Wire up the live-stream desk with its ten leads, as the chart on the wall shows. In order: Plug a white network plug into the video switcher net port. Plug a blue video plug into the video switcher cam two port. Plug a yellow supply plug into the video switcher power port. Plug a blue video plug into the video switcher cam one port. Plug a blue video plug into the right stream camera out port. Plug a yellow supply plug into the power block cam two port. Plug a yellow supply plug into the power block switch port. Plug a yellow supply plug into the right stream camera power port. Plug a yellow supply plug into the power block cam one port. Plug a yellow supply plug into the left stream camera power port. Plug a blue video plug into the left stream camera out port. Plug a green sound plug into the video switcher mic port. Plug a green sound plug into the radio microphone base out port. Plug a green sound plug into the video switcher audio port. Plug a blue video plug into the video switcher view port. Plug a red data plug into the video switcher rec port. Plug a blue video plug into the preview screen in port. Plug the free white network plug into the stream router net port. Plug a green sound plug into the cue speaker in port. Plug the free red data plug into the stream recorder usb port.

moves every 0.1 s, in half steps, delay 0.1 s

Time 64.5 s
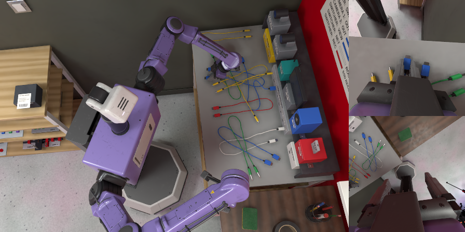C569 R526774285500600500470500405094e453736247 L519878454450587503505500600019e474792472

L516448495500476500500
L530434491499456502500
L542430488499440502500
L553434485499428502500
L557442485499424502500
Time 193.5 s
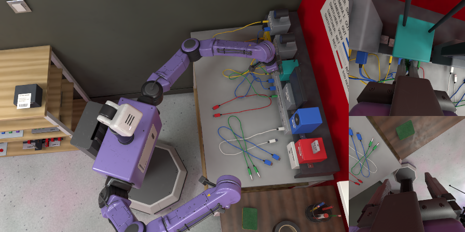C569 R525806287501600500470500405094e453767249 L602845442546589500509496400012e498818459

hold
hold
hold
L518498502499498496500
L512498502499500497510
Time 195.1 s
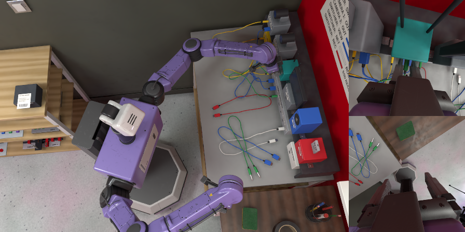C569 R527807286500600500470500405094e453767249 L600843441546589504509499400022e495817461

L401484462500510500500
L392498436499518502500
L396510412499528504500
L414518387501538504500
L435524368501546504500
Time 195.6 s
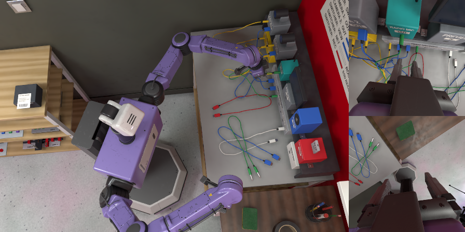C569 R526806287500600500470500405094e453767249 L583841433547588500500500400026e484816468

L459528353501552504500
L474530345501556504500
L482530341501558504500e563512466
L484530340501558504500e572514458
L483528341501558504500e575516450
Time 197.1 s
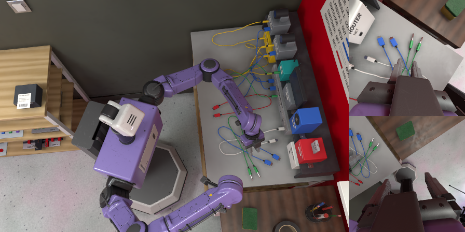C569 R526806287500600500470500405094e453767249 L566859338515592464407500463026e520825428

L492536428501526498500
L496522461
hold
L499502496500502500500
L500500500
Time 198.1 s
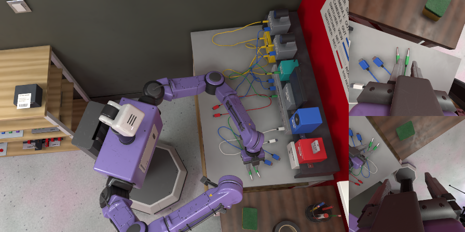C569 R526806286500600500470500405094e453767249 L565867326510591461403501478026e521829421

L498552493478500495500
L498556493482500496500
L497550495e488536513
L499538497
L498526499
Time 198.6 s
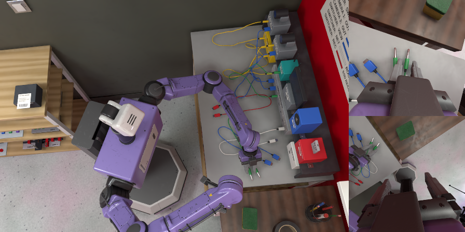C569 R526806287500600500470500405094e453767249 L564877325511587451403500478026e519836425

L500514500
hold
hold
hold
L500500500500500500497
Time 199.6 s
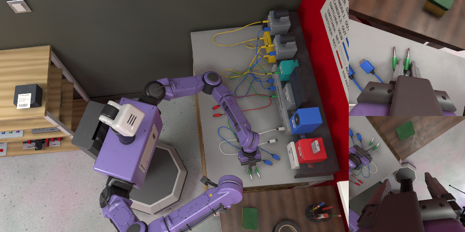C569 R526806287500600500470500405094e453767249 L564879325511587451403500478018e519837425

L500498500500500500497
hold
L500498500500500500497
hold
L500500500500500500497
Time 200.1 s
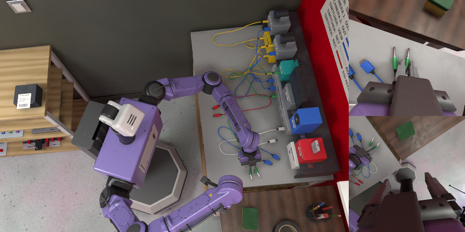C569 R526806287500600500470500405094e453767249 L564878325511587451403500478012e519837425

hold
hold
L498500499500500500496
L498500499500500500508
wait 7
L503500499
hold
hold
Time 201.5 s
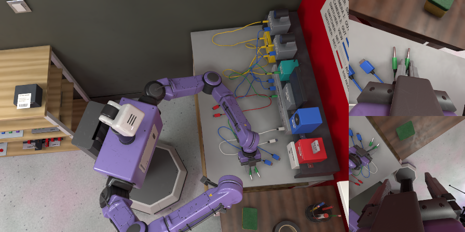C569 R526806287500600500470500405094e453767249 L564878324511587451403500478012e519837425

L500500500
hold
hold
hold
L497500501500498500490
hold
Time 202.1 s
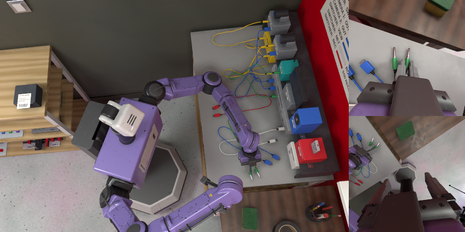C569 R526806287500600500470500405094e453767249 L565878324511587451403500478012e519837425

L497492501
L499482504
L500462513498494499500
L502444526498484499500e496478526
L505426550498470499500e490468543
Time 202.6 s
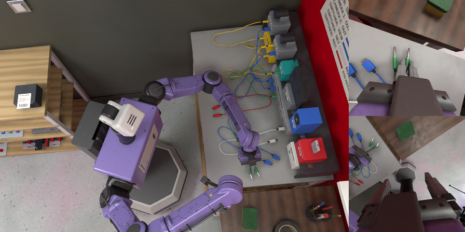C569 R526806286500600500470500405094e453767249 L564875325512586451403500475011e519834427

L507418571500458500500e484460558
L508428593500448500500e476456570
L510444608500440500500e464464581
L512468619499434502500e457470581
L512484626498428499500e449478582
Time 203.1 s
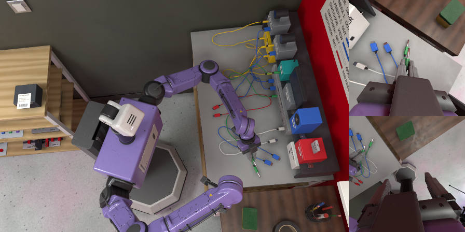C569 R526806287500600500470500405094e453767249 L566862339526586456414500449011e515828438

L511496630500426500500e446482577
L510500631500426500500
L512502634500426500500
L514502633500426500500
L526502628500428500500
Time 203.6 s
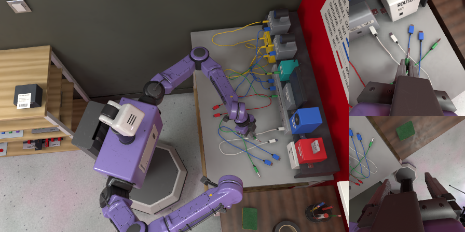C569 R526806287500600500470500405094e453767249 L569860368546586476454500411011e502823456

L541506620500434500500
L565520607500444500500e489504509
L580536593500452500500
L587554576501462498500
L585562563501468498500
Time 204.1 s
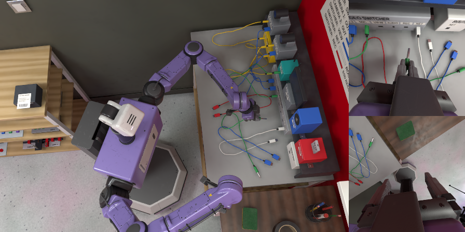C569 R526806287500600500470500405094e453767249 L580864391551586497495499400011e500823458

L573560547501478498500
L561546532501486498500
L545530517
L529516507
L515508500500500500500
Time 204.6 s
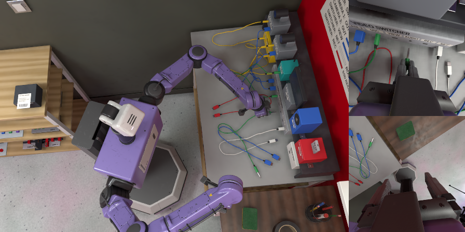C569 R526806287500600500470500405094e453767249 L593874399552585504509500400011e503825454

hold
hold
L500498500
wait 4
L501498498
L503498499502498501500
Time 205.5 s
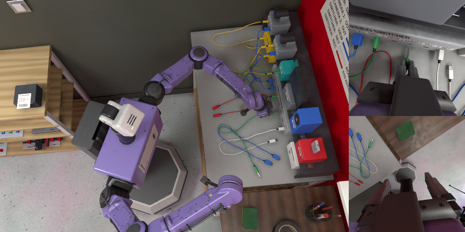C569 R526806287500600500470500405094e453767249 L594874399552585504509500400011e504825454

L507498498
L511498499
L515500500
L515500500
L515500500
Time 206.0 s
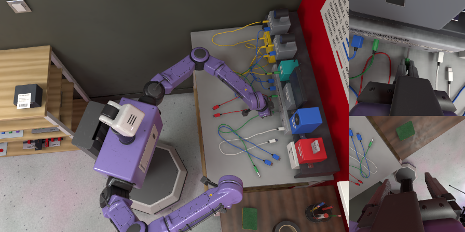C569 R526806287500600500470500405094e453767249 L596874399552586505510501400011e505825452

L514498502
L515498500e504508493
L516498503
L516502503500500500500
L516500503
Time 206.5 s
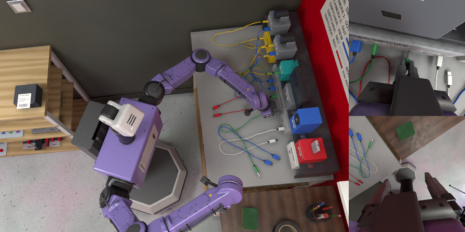C569 R526806286500600500470500405094e453767249 L599874399552586505509500400011e506826451

L514500502
L516500503
L518500504
L518500504
L518500504
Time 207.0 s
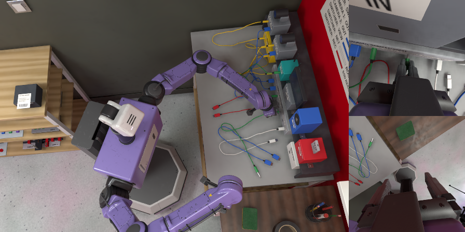C569 R526806286500600500470500405094e453767249 L602874400551586505509500400011e508827449

L520500504
L524500503
L526500504
L526500504
L524500503
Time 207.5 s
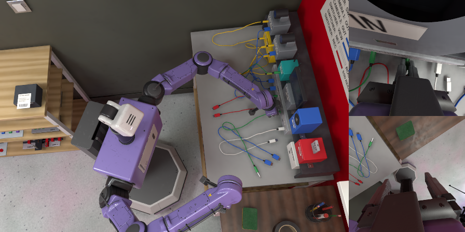C569 R526806287500600500470500405094e453767249 L605874400551586505509500400011e509827447

L524500503
L528500505
L532500506
L536500505
L508508501500500500500
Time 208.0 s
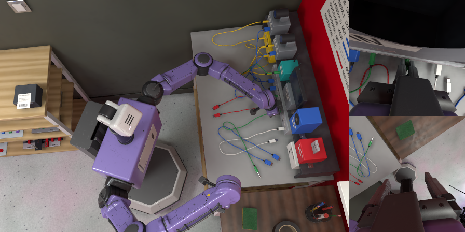C569 R525806287501600500470500405094e453767249 L605874400548587505509500400011e511827445

hold
hold
hold
hold
L507506498
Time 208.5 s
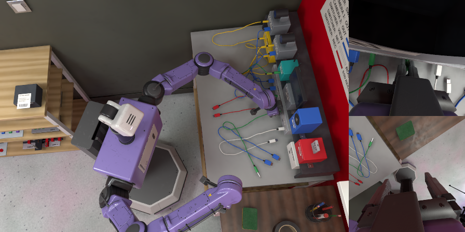C569 R526806287500600500470500405094e453767249 L605874400549587505509500400011e510826445

hold
Re506508496 L504504499
L502502501498500499510
hold
R504500501
hold
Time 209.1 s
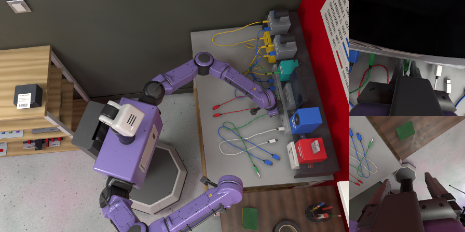C569 R526806287500600500470500405094e453768248 L606874400549587504509500400021e510826446

hold
L496498499
L486492498
L468480496
L446468493500502500512
L424452482499504502500
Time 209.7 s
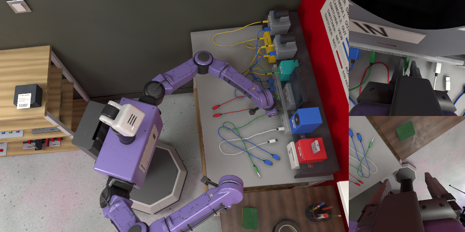C569 R526807287500600500470500405094e454768248 L602872399549587504509500400033e508825449

L407442468501508503500
L400440445501514504500e477486526
L397448423501522504500
R499500497e494492504 L411466396500532506500
L433482374499540508500
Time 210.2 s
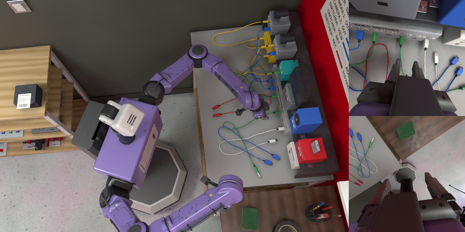C569 R526806287500600500470500405094e453768248 L582861388548588499498500400033e504822454

L461494351501546511500
L484498340501550511500e565506416
L499502334503552511500e568510400
L507502334501554509500e566512385
L519512349502550507500e556516384
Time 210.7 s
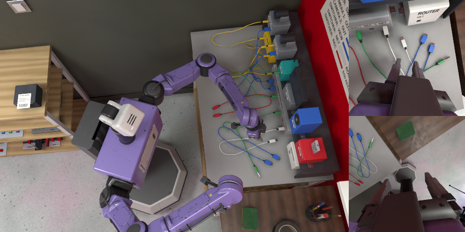C569 R526806286500600500470500405094e453767249 L578860360539591486468500405033e513822442

L532522367503544505500e544514388
L541530404501532504500e530520407
L541532438501522503500
L531526470
hold
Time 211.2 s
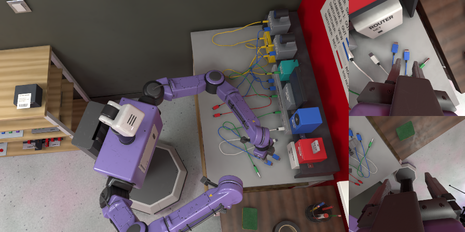C569 R526806286500600500470500405094e453767249 L585866337530593479444499417033e522826419

hold
L502500501
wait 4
L499498502
hold
hold
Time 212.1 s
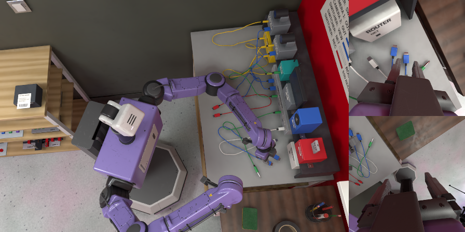C569 R526806287500600500470500405094e453767249 L586866337531593478444500417033e522826418

hold
L503506499497494495500
L505512497495488490500
L506524496490478484500
L506532496489474482500
L505538497490478484500
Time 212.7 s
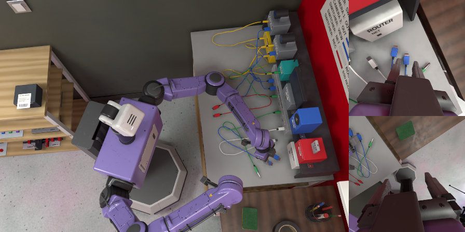C569 R526806286500600500470500405094e453767249 L586868337536591478448500414033e522827419

L503540497495486488500
L503538499
L500538500e496522501
L500530500
L498520499
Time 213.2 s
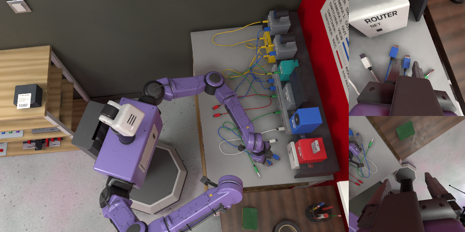C569 R526806286500600500470500405094e453767249 L587876336545587479458500409033e521832421

L500510500
hold
L500502500
hold
L500500500500500500467
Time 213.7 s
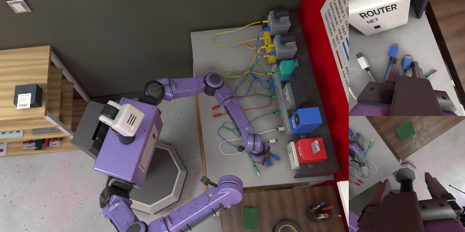C569 R526806286500600500470500405094e453767249 L587878336545587479458500409033e521832421

hold
hold
hold
L498496499
L498488499
L492472504
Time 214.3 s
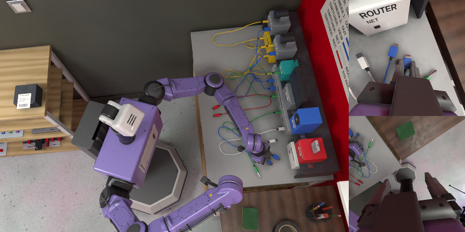C569 R526806287500600500470500405094e453767249 L587878336545587479458500409019e521832421

L484454510500498500500
L471436524500494500500
L459422542500490500500e489472547
L456422566500486500500
L463434591500482500500
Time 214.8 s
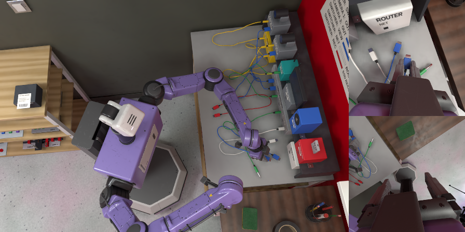C569 R526806286500600500470500405094e453767249 L582867340546586480461500408019e520828425

L472456615500476500500
L479476632500472500500e451484595
L483490639500470500500e442490595
L483498644500470500500e435494593
L485502644500470500500
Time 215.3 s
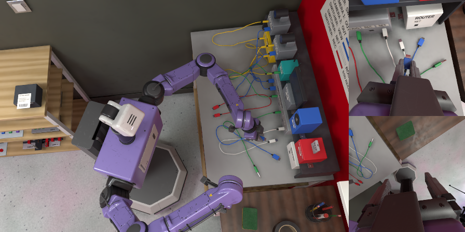C569 R526806287500600500470500405094e453767249 L577860367550586489479500402019e510823447

L487502645500470500500
L499502640500472500500
L519504632500474500500
L543512616500476500500
L568526602503480499500
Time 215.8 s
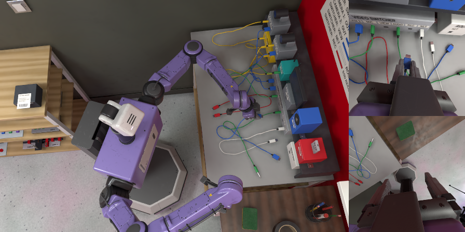C569 R526806287500600500470500405094e453767249 L577860392552586497496499400019e498821459

L583542583503484499500e506514494
L588558572501486498500e518522485
L581560555501490498500
L569552541
L553538525501496498500
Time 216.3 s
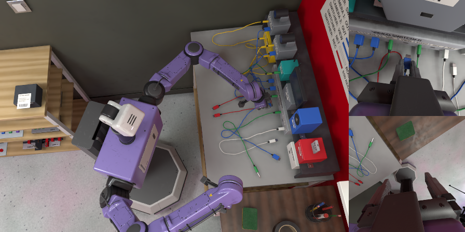C569 R526806287500600500470500405094e453767249 L593869408552586503507500400019e498823459

L538524512
L522512503
hold
L504500499
hold
